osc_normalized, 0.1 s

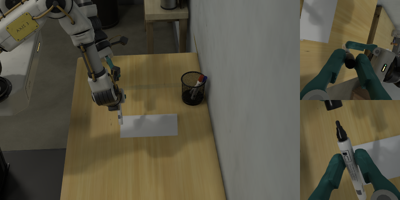R 419 -32 135, 15 67 -73, 99 -5 16, 14. L 415 38 188, 43 -67 -60, 0 -67 74, 13. Camera 501 -1191 1175, 2 74 -67, 100 -4 -2

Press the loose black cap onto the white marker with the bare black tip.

[0.000, 0.000, 0.000, 0.000, 0.000, 0.000, 1.00, 0.000, 0.000, 0.000, 0.000, 0.000, 0.000, 1.00]
